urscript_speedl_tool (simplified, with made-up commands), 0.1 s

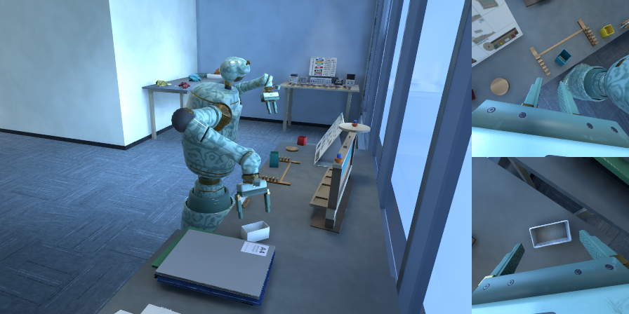R 82 636 1090, 12 96 -27, -90 -1 -44, 110. L 241 435 2006, 20 88 -42, -90 -1 -44, 32. Base. Camera 744, 1 35 94, 100 -2 0

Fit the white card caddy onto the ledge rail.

right: speedl(in_tool([-0.020, -0.006, 0.126, 0.00, 0.00, 0.00]), a=5)
right: rq_move(1)
left: speedl(in_tool([0.000, 0.000, 0.000, 0.00, 0.00, 0.00]), a=5)
left: rq_move(181)
set_base([0.000, 0.000, 0.00])
